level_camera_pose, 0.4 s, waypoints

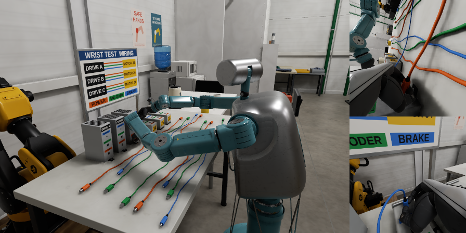R -253 447 1369, -65 69 -32, -44 0 90, 2, tips 18 34 108, 18 57 109, 6 46 63. L -234 512 1185, -46 83 32, -58 -1 -82, 0, tips 20 -40 109, 19 -52 109, 6 -44 66. Base. Camera 530, 0 30 95, 100 2 0
R437612592435569468456500590002t500500500i500500500m500500500 L441628546454583532442499418000t500500500i500500500m500500500 B500500500

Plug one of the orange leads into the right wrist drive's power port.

R437612592435569468456501590000t499499500 L445628543t499490493i502508494m500501503 B499500500
